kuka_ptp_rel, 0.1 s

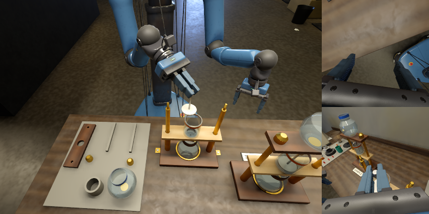R joints -14 17 120 16 -73 168, 627 -15 309, 77 47 -42, 52 -86 0, 13. L joints 11 15 101 1 -111 124, 521 300 79, 9 0 -100, -71 -70 -6, 94. Torso joints 621. Base. Camera 983 -155 648, -67 9 -74, 15 99 -2

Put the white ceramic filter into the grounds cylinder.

R: PTP_REL {A1 0.06, A2 1.13, A3 -1.92, A4 0.13, A5 0.66, A6 -0.29}
R: GRIP(0.1)
L: PTP_REL {A1 0.02, A2 -0.05, A3 0.10, A4 0.01, A5 -0.03, A6 -0.01}
